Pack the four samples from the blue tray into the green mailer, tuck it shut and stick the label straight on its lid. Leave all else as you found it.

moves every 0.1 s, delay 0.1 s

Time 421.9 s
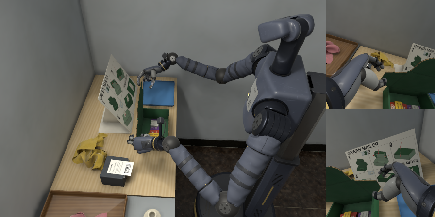C544 R472737547469559426408500539058t515510625i524583625m506583625r490541566l478539560e585729557 L467737450476559577595500530030t515475624i524431625m507431625r490459566l479461559e556733364

R500502497t500504500i500496500m500496500 L499502502t500497500i500504500m500504500
R499504495t500505500i500495500m500495500 L498504505i500505500m500505500
R498505493i500495500m500495500 L498505507t500497500i500505500m500505500
R497505494t500504500i500495500m500495500 L498505507t500497500i500505500m500505500
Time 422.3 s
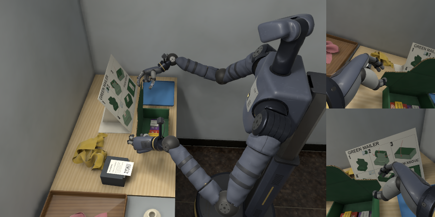C544 R472738546469559426408500538052t515513625i524580625m506580625r490541566l478539560e585729557 L467738451476559577595500530024t515473624i524434625m507434625r490459566l479461559e556733365

R497505494t500504500i500495500m500495500 L498505507i500505500m500505500
R498505494499500501500t500504500i500495500m500495500 L498505506t499497500i500505500m500505500
R498505494t500504500i500495500m500495500 L499505506t499497500i500505500m500505500
R498505494t500505500i500495500m500495500 L499505506t500497500i500505500m500505500
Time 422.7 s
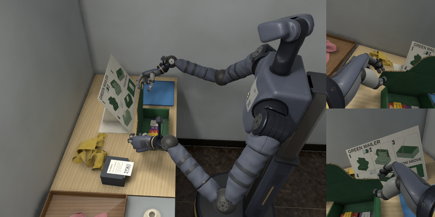C544 R470740543469559425408500538041t515518625i524574625m506574625r490541566l478539560e585730555 L466740453476559577595500530015t515470624i524440625m507440625r490459566l479461559e555735368

R498505494t500505500i500495500m500495500 L498505506t500497501i500505500m500505500
R498504494t500505500i500495500m500495500 L498505506t500497501i500506500m500506500
Rt500505500i500495500m500495500 Lt500496500i500505500m500505500
R499501499t500505500i500495500m500495500 Lt500494500
